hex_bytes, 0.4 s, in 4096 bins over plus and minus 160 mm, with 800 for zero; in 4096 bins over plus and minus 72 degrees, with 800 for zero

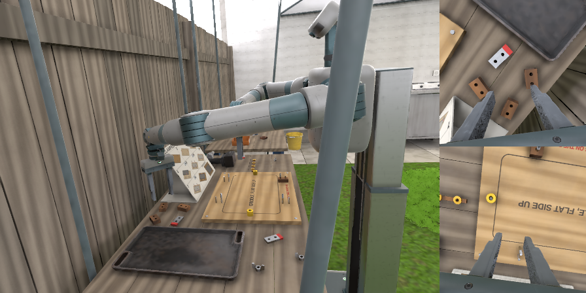R 78 438 1357, 0 100 0, -17 0 -98, 42. L -284 482 1039, 0 100 0, -83 0 -56, 68. Base. Camera 1372, -2 27 96, 100 8 0

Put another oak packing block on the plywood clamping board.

80080B7FC800800800AC38078088018008008007749AC9ED800
